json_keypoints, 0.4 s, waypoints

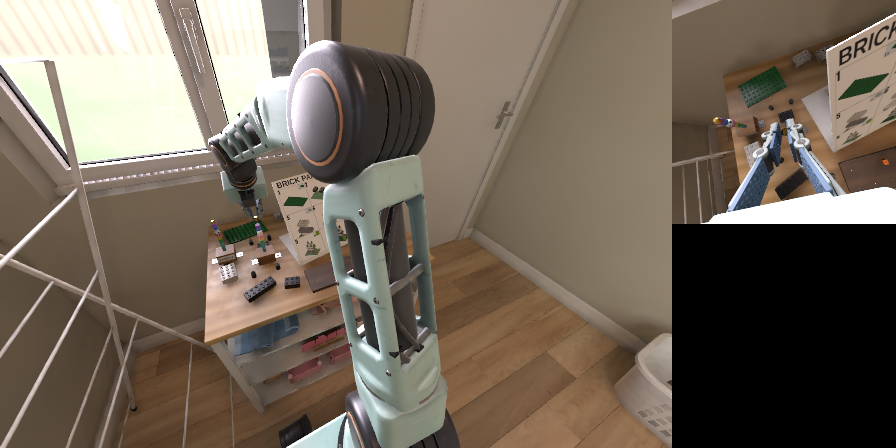R 624 91 202, 48 -3 -88, -6 -100 0, 12. Base. Camera -1 99 596, 72 -33 -60, -42 -91 0
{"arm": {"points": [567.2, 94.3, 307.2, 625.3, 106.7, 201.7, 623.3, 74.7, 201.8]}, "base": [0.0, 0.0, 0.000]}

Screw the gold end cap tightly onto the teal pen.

{"arm": {"points": [566.9, 94.0, 298.3, 624.9, 104.7, 192.8, 623.1, 76.1, 192.8]}, "base": [-0.1, 0.0, 0.000]}
